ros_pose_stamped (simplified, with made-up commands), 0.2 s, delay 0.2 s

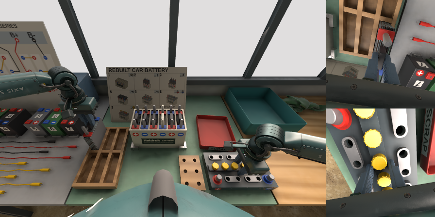R 318 -299 47, 0 0 -100, 100 0 0, 30. L 459 306 153, 0 0 -100, 0 100 0, 12. Base. Head 0 43. Camera 111 0 564, 73 0 -69, 0 -100 0
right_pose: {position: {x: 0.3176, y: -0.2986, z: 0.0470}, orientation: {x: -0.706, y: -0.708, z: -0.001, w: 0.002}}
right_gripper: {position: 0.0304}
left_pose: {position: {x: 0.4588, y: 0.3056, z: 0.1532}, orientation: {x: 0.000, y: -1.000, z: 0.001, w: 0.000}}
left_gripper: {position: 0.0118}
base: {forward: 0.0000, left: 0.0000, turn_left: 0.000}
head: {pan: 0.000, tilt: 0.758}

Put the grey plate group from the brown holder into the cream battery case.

right_pose: {position: {x: 0.3177, y: -0.2986, z: 0.0629}, orientation: {x: -0.706, y: -0.708, z: 0.000, w: 0.003}}
right_gripper: {position: 0.0307}
left_pose: {position: {x: 0.4588, y: 0.3056, z: 0.1622}, orientation: {x: 0.000, y: -1.000, z: 0.001, w: 0.000}}
left_gripper: {position: 0.0000}
base: {forward: -0.0001, left: 0.0001, turn_left: 0.000}
head: {pan: -0.002, tilt: 0.758}
